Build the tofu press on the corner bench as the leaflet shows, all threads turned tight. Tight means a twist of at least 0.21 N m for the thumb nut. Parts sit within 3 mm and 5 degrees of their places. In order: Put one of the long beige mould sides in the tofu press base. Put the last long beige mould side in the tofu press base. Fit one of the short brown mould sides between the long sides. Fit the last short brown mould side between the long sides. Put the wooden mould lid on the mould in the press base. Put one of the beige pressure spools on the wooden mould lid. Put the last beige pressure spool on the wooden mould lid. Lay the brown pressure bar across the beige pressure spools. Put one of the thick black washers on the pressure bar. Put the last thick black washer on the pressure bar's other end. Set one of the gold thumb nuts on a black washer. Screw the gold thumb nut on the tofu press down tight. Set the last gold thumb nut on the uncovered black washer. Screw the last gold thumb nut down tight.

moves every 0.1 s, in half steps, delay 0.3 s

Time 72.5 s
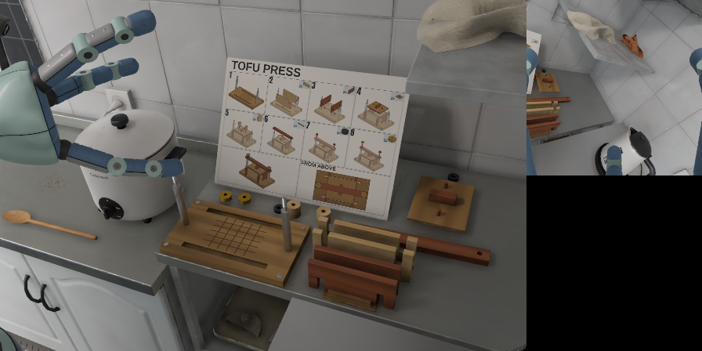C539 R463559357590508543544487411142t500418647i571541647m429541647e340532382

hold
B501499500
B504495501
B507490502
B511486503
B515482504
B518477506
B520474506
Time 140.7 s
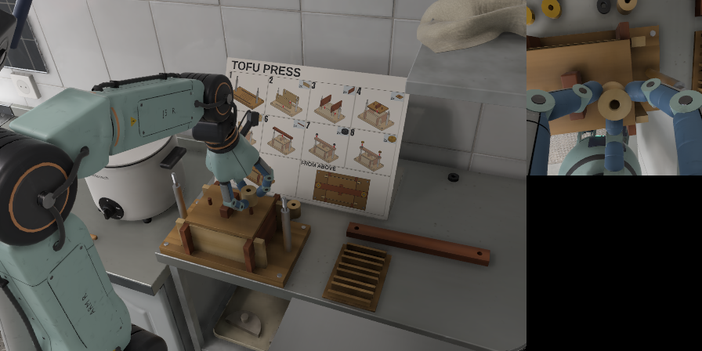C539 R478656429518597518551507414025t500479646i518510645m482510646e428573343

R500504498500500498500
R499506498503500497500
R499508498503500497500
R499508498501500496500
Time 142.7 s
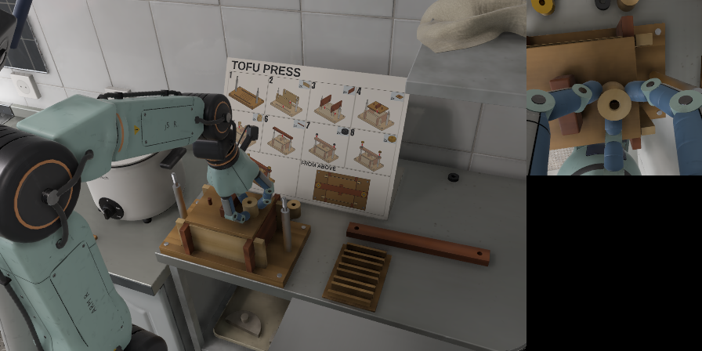C539 R478664428520596519552506415025t500479646i518510645m482509645e429573344

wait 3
Ri493496498m509495496
Rt500503499i497498499m504498498
Rt500499500i500500499m499500500
Rt500497500i502501500m498501500
Rt500496500i503502500m496502500
Rt500496500i503502500
Rm497502500
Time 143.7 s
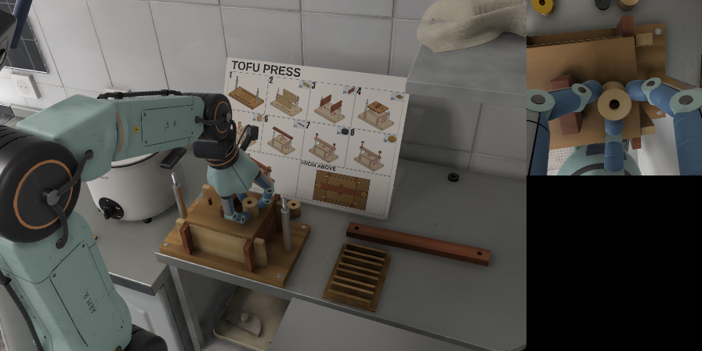C539 R478664428520596519552506415027t500477646i519510645m481510646e429573344

Rt500498500i503502500m497502500
Ri503502501m498502501
R500486500t500499500m498502501
R500462500
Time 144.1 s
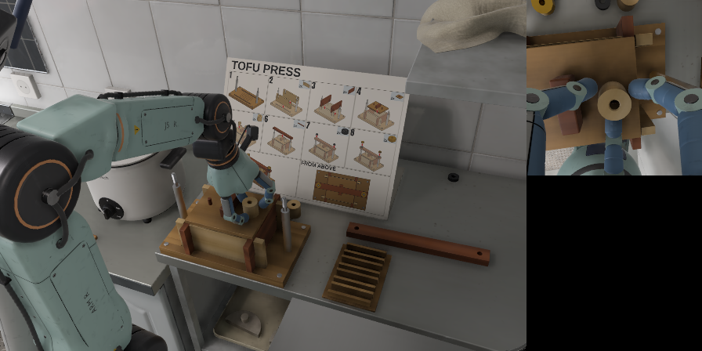C539 R478664428520596519552506415035t500473646i522512645m478512646e429573344

R510450502502496500500
R523454506501490502500
R541472519499484506500
R554494532499478506500
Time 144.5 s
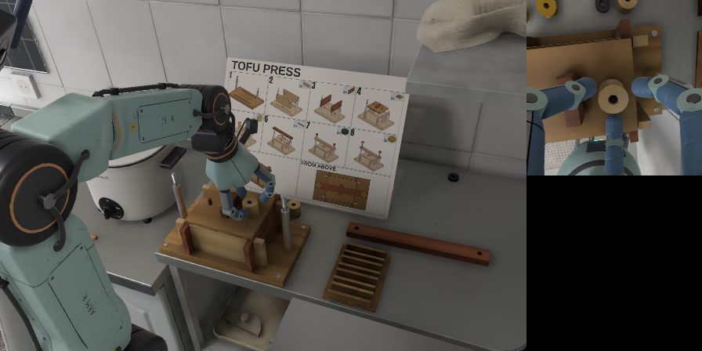C539 R478659428520596520552507415039t500472646i524513646m476514647e428573342

R546506530501480504500
R521504514
hold
hold
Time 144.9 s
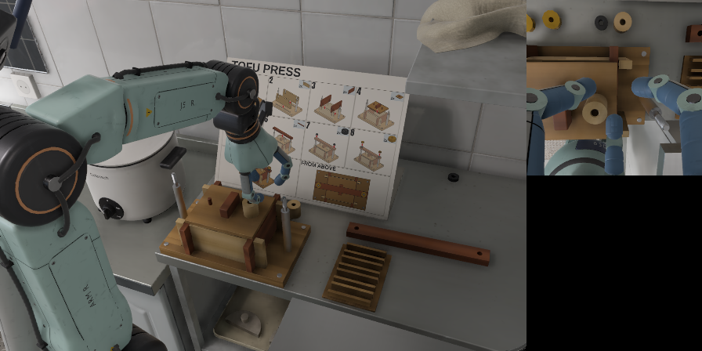C539 R487654433514597522562509422040t500472646i524513646m476514647e429573349

R503504505500498500500i499500500m501499500
R521520532497490503500t500511500i490495500m510494500
R539538557496482507500
R553548567497478514500t500511500i490494500m511494500
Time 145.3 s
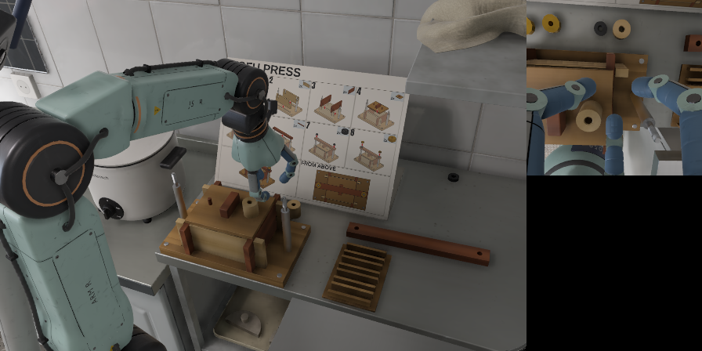C539 R488655434513597523564509424040t500472646i524513646m476514647e430573352

R554548561497478518500t500503500i497498499m503498499
R546548547500480523500t500504498i495497497m506497497
R533546533501482527500t500504500i496498500m504498500
R516542519502484525500i498499501m503498501
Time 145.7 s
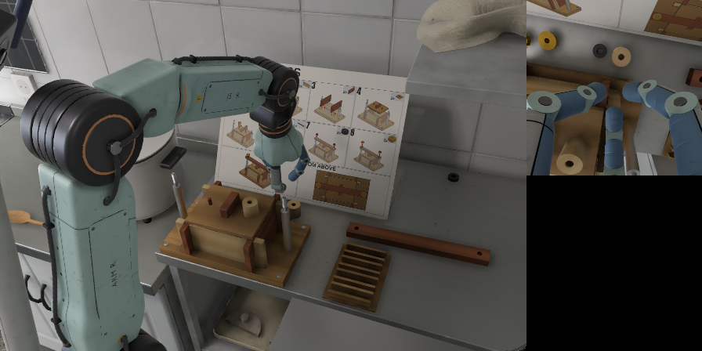C539 R497663446502598521573513433017t500483646i515508647m486508647e440575366

R500540506503488521500i499499501m502499501
R490532499504492517500i499499500m502499499
R488524497502496515500t500504498i494497497m506496497
R492514498500498508500t500501499i499499499m502499499
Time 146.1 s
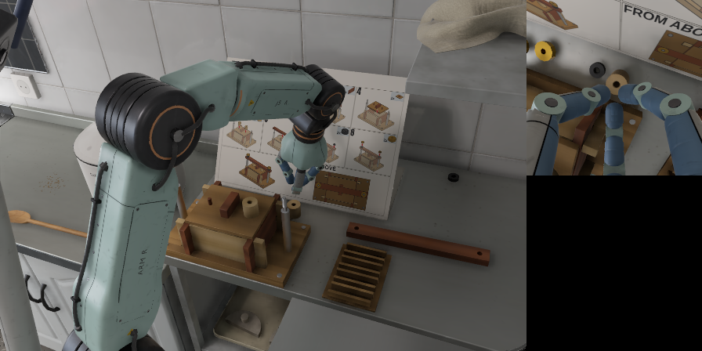C539 R502672452481596520577527442009t500487646i511507646m489506647e455582381

R498506500t500503499i496498498m505497498
Rt500505498i493496496m507496496
Rt500506497m508495495
Rt500504498i496498498m504498498
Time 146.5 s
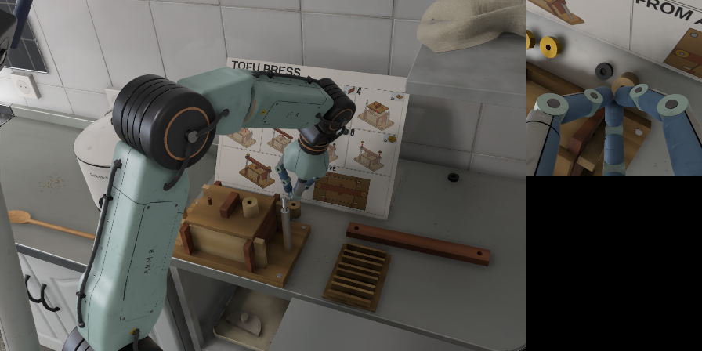C539 R500677452472594520576534445003t500490645i509505645m493504645e459584384

Rt500510498i499501501m502499500
Rt500520497i498501504m495503507
Rt500533491i503506509m491504509
Rt500536486i505506509m494501507
Rt500529485i508505506m497499504
Ri497498500m499500502
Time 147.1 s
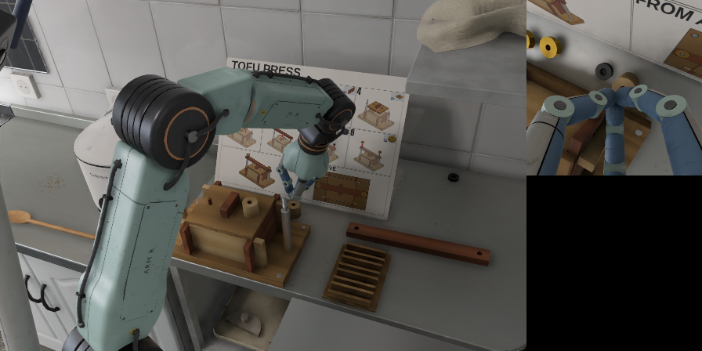C539 R500677452472594520576534445000t500496646i508506646m493506647e459584384

Rt500502498i498499500m503498500
Rt500495504i496497497m505497496
Rt500489508i497496486m505497484
Rt500478512i500496468m502499467
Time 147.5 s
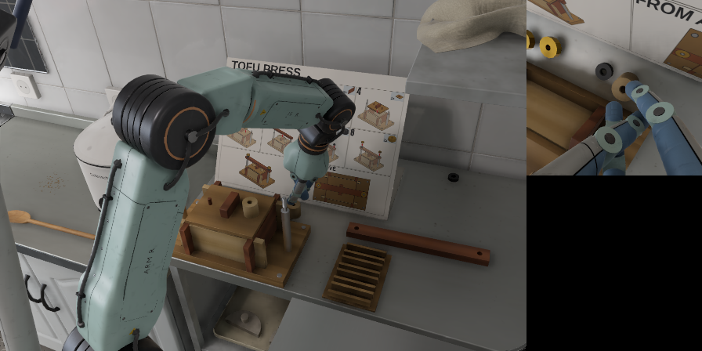C539 R500677452472594520576534445029t500531633i514513655m485508655e459584384

Rt500474511i507500459m493504460
Rt500482507i509503468m491506472
Rt500484508i504504480
Rt500492503i503503496m498503493
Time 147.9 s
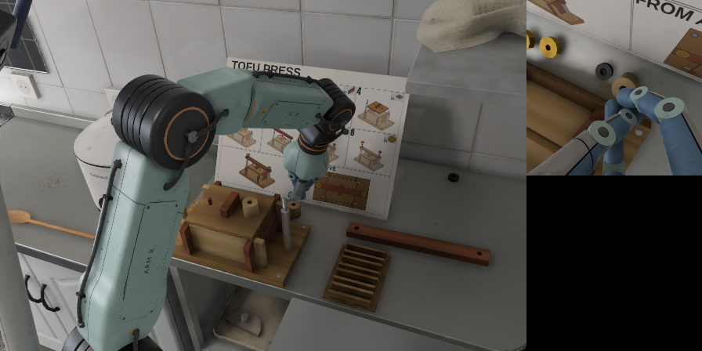C539 R500677452472594520576534445009t500521639i507506642m494503639e459584384

Ri502501497m498502497
Rm499501497
R498504500i500500498
R498510500
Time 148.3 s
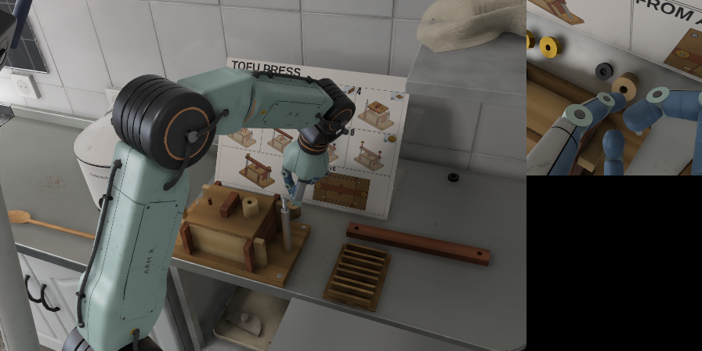C539 R500677452472594520576534445010t500504646i516509610m485508611e459584384

R498512501
R500512502
R500510500
R500510500
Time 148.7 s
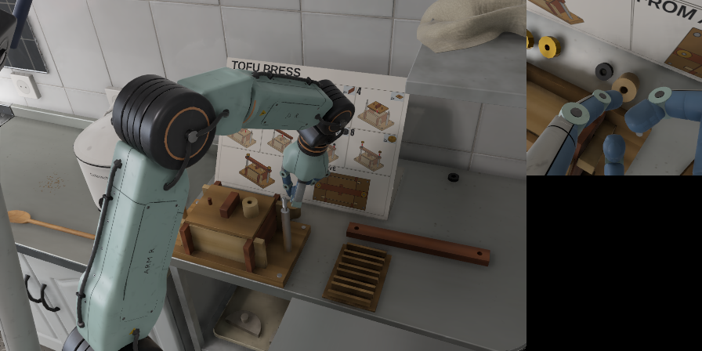C539 R500678452472594520576534445009t500501647i517509608m484509608e459584384

R500512500
R500512500
R500512500
R500510500
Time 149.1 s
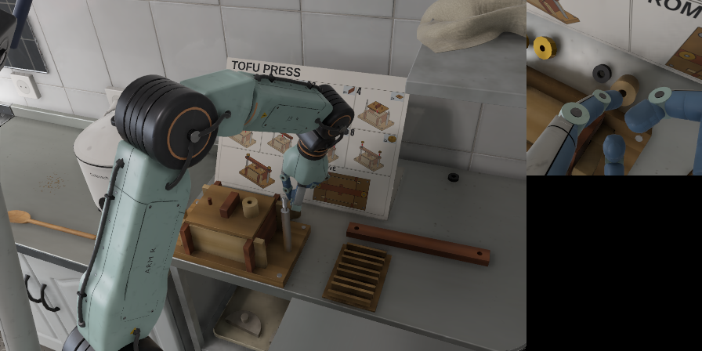C539 R499680452472594520576534445009t500501647i517509608m484509608e460585385

R500510500
R500512500
R500500500
hold
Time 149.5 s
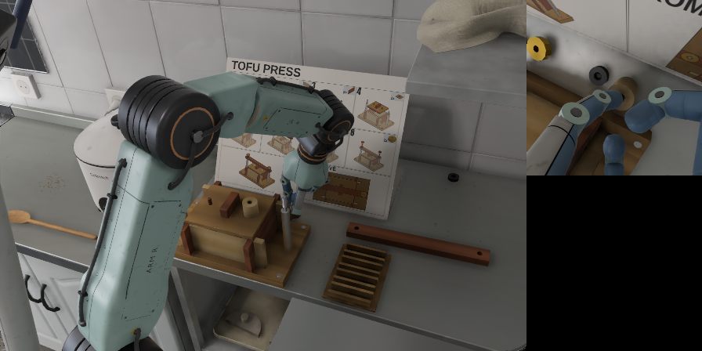C539 R499683452472594520576534445009t500501647i517509608m484509608e460586385

Rt500499500
hold
hold
hold
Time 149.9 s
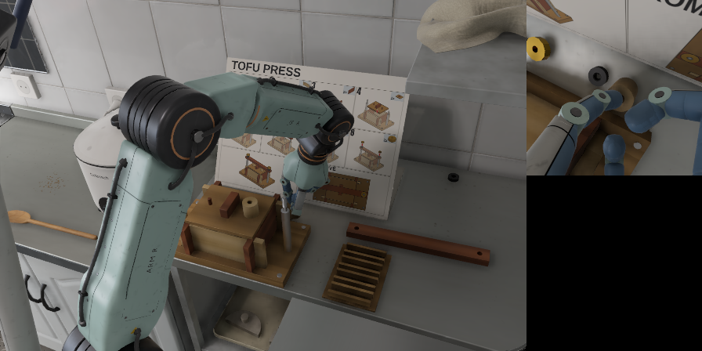C539 R499683452472594520576534445009t500500647i517509608m484509608e460586385

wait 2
R500502500
hold
Rt500501500
R507504496
R515504489
R520504485t500501500
R523504483
R525504482t500502499
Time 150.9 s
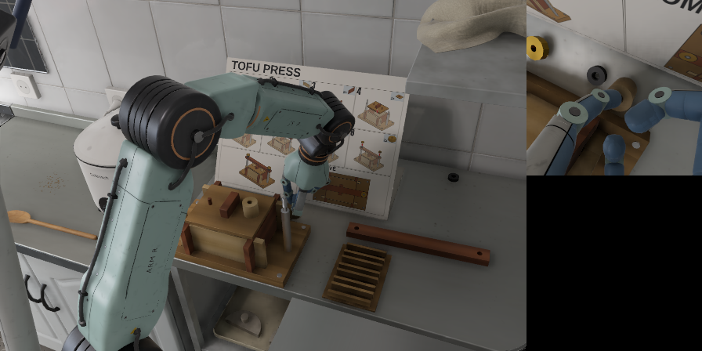C539 R500683451472594520576534445009t500499647i517509608m484509608e461586385

R525504482t500503499
R523504483
R525504484t500503499
R525504484t500503498
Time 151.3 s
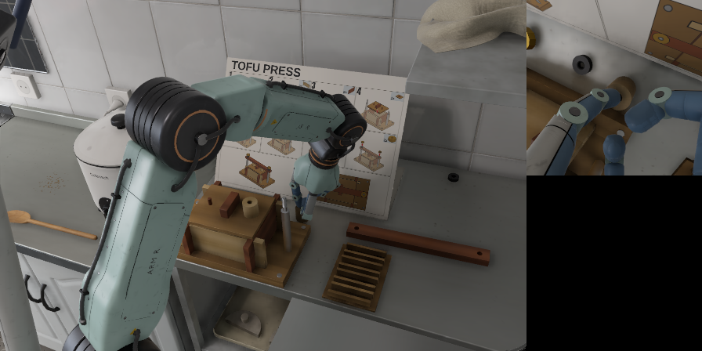C539 R505683448472594520576535445010t500498648i517509608m484509608e462586385

R525504482t500504498
R523504481
R523502483
R524502486
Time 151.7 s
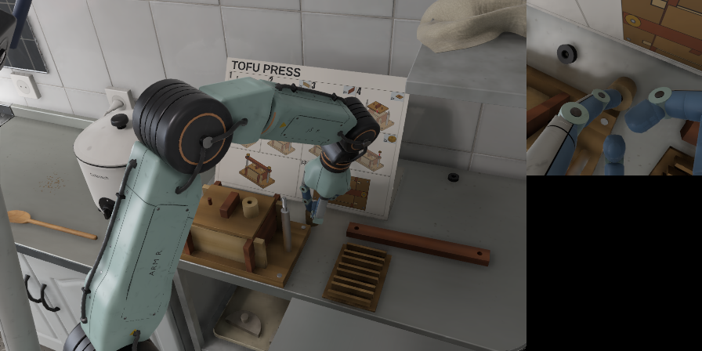C539 R510683444472594520576535445009t500500647i517509608m484509608e464587384

R522504487t500501499
R513504489
Rt500500499
hold
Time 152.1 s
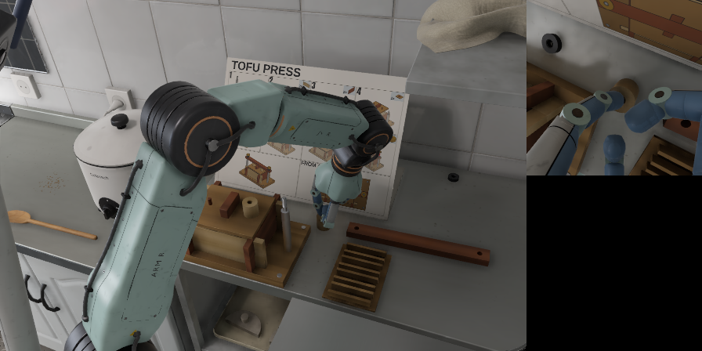C539 R515683441472594520576535445010t500502646i517509608m484509608e467588384

Rt500499501
hold
R500500502t500498501
R500486502500498498500t500498501
R498470501501500496500t500498501
R498470500501502490500
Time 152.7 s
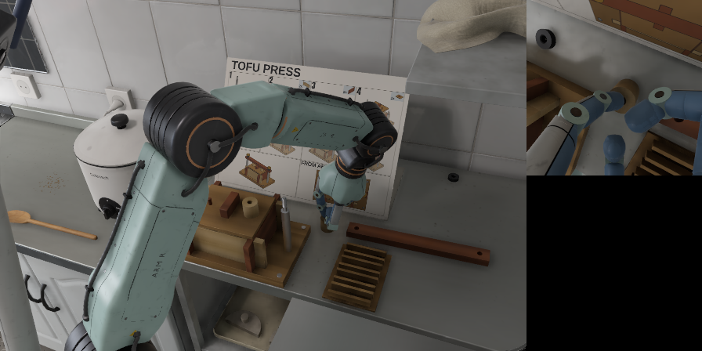C539 R516683440472594520576534445010t500502645i517509608m484509608e467588384

R496482499500504484500
R494492500502506476500
R493496502502508469500
R493498502503510466500
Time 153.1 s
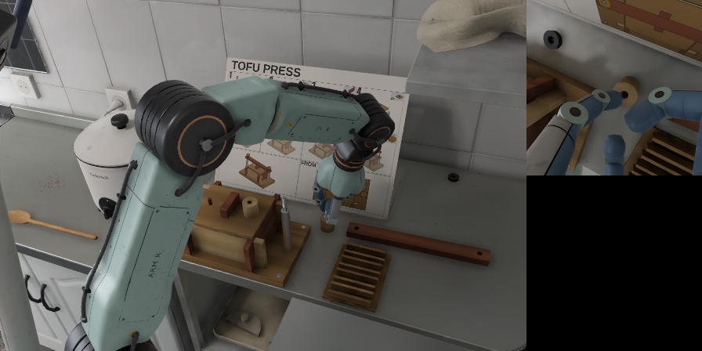C539 R516679440476595520577531445009t500500646i517509608m484509608e464586382

R494500500503510466500
R494498499504512470500
R496494501505516479500
R498494500507516489500
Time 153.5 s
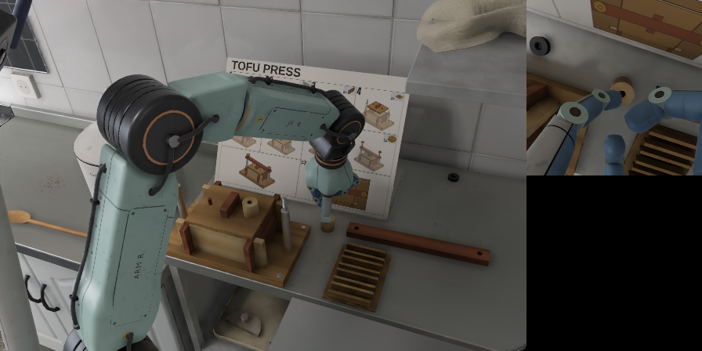C539 R515678440498597523579516441009t500500646i517509608m484509608e455581377

R500494498506512500500
R502496499503508503500
hold
hold
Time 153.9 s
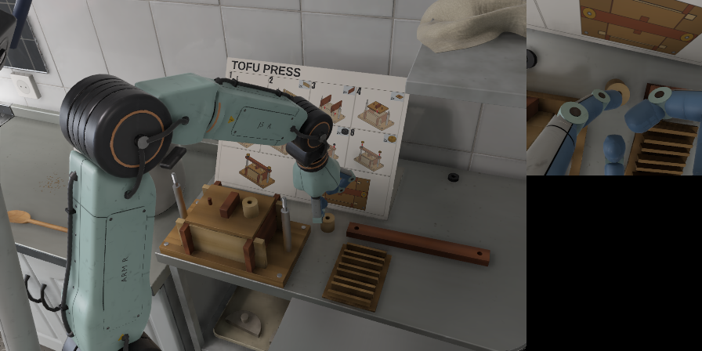C539 R515677440516595526574506433009t500500646i517509608m484509608e447577372

hold
Rt500490504i502501509m497502509
Rt500471508i515509529m484509529
Rt500441506i538522538m462522538
Rt500435498i546527528m454527528
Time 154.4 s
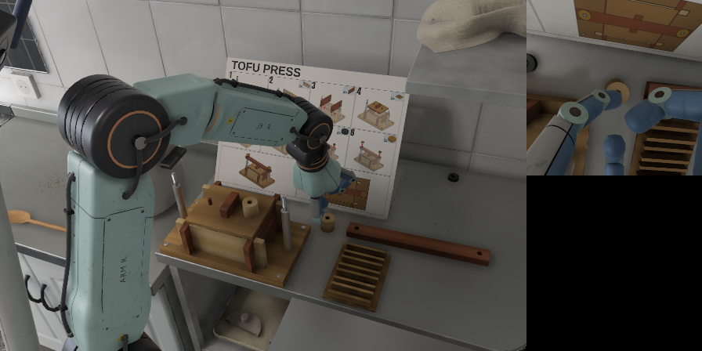C539 R515676440516595526572507431009t500500647i517509609m484509608e447577372

Rt500453495i540523511m460523511
Ri522513500
Rt500487495m490505498
Ri503502499
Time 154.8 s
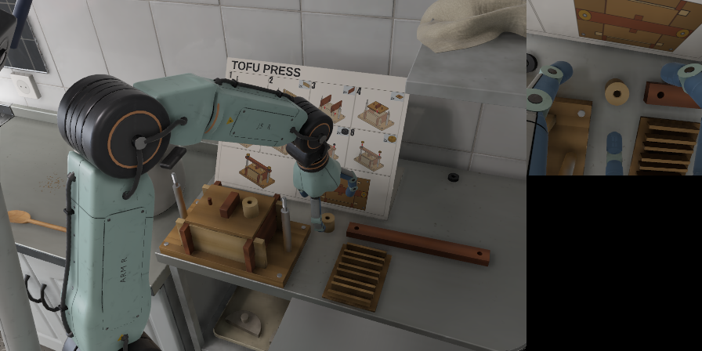C539 R515676440516595526572507431111t500437653i556532648m444532648e447577372

Rt500499497i497498499m503498499
R500508500t500514499i490494499m510494500
R500516500t500514500m511494500
R500514500502500500500t500511500i490494500m510494500
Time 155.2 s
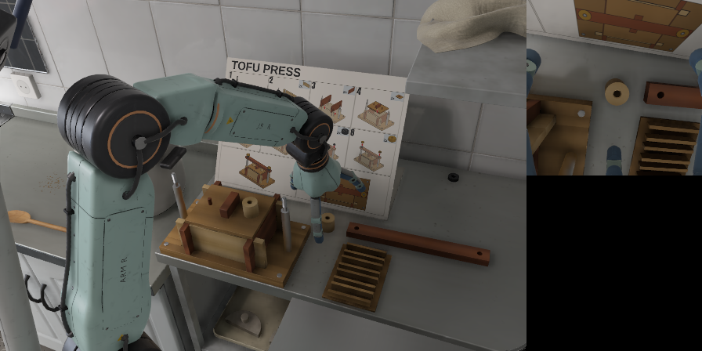C539 R515676440516595526572507431142t500419647i570541647m429541647e447577372

Rt500505500i490494500m510495500
Rt500504500i489494500m510494500
Rt500504500i490494500m510494500
Rt500505500i490494500m510494500
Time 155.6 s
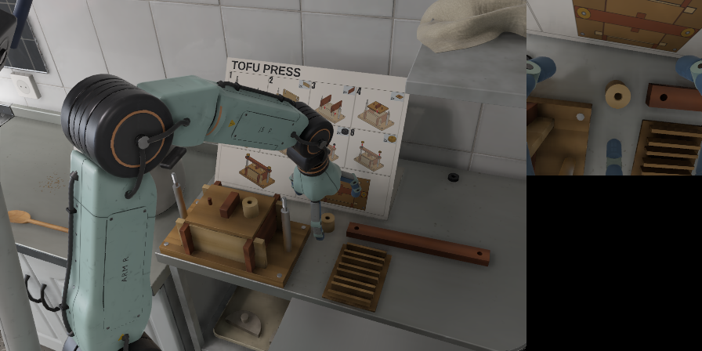C539 R515679440515595527572508431117t500434647i558534647m442533647e448577373

Rt500507500i489494500m510494500
Rt500508500i490494500m510494500
Rt500509500i490494500m510494500
Rt500509500i490494500m511494500
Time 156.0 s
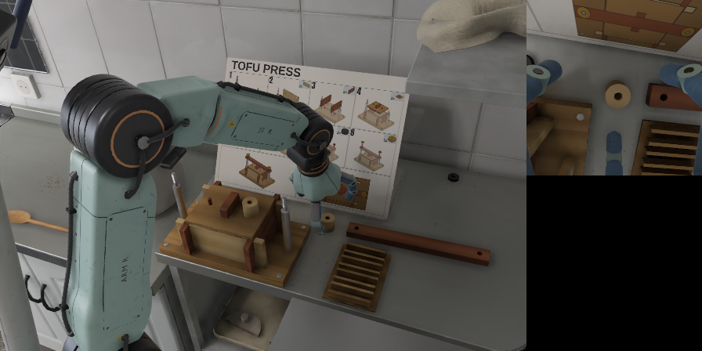C539 R515679440515595527572508431095t500440647i546526647m454526647e448577373

Rt500509500i490494500m511494500
R503510497t500511500i489494500m511494500
R508526494t500512500i495497500m505497500
R510534494t500512500i495497500m505497500
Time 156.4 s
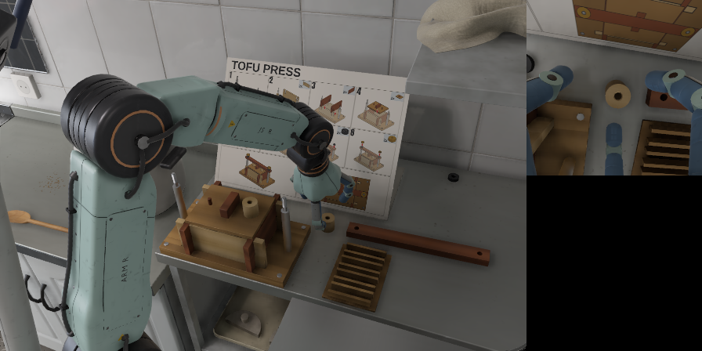C539 R515679440515595527572508431069t500451647i534520647m466520647e448577373

R505534497t500512500
R500530498498502500500t500502499i495497499m506497499
R500526500t500505498i491495497m509495497
R500516500t500502499i498499499m502499499
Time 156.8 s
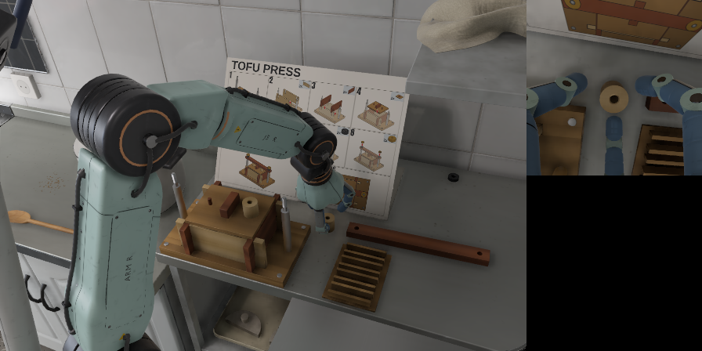C539 R517684439515595527572508431048t500465647i526515647m474515647e450578374

Rt500507499i496498498m503498498
Rt500502501i505503502m495503502
Rt500500501i500500501m500500501
Ri502501502m498501502
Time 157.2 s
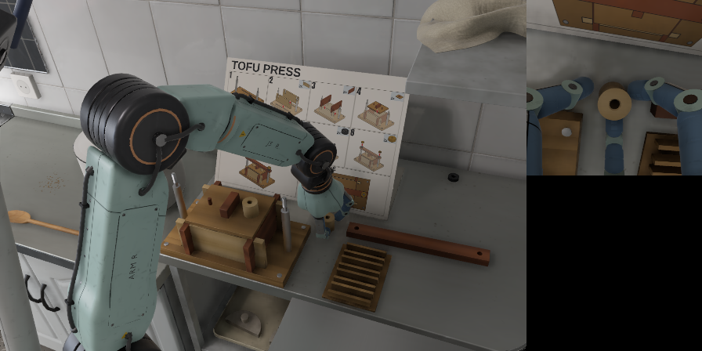C539 R517689439516595526571508430035t500470645i520512645m480512645e452579376

Rt500509501i497498501m503498501
Ri497498500m504498500
Rt500505500i496497500m505497500
Rt500502499i497498499m504498499
Rt500505497i493496497m507496497
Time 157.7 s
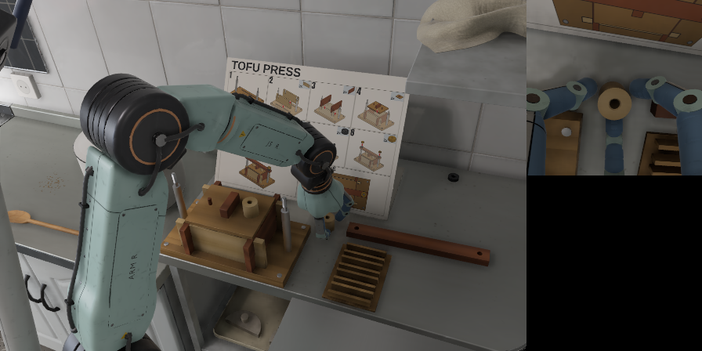C539 R517689439516595526571508430032t500476647i521512647m479512647e452579376

Rt500509496i489494495m510494495
R498484501t500509496i489494495m511493495
R495460503500498498500
R482436508499494496500
